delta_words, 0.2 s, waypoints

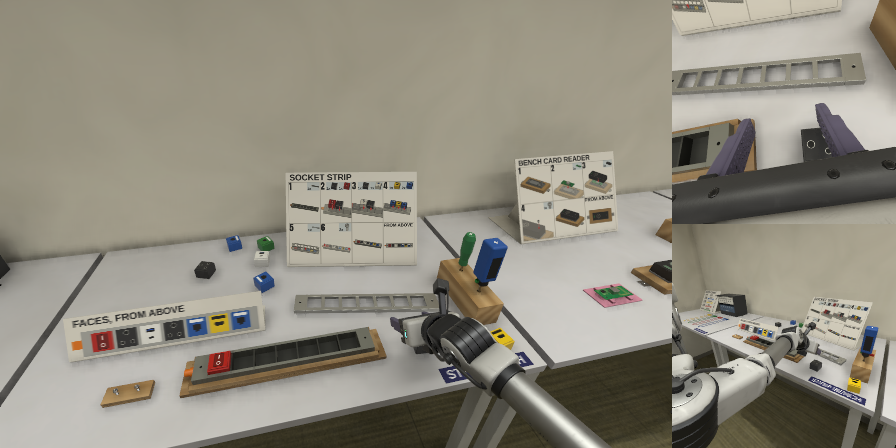R 171 563 489, -18 62 76, 98 1 22, 68. Base. Camera 646, 0 53 85, 100 0 0

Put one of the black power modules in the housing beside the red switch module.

R right 28 down 6 near 3 cw 6 B501500500
